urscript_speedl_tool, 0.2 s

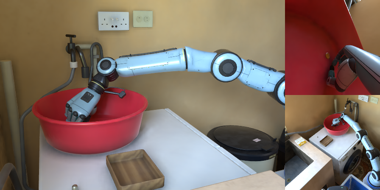R -239 413 888, -37 92 13, -33 0 -94, 10, tips 21 35 128, 21 73 129, 8 53 78, -12 50 69, -26 49 62. Camera 422, 0 29 96, 100 -1 0

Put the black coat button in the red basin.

speedl(in_tool([0.001, 0.000, 0.007, 0.00, 0.00, 0.00]), a=5)
rq_move(230)
set_thumb([0.000, -0.010, 0.005])
set_index([-0.001, 0.020, 0.006])
set_middle([0.000, 0.000, -0.012])
set_ring([0.005, 0.004, -0.003])
set_little([-0.002, 0.005, -0.006])
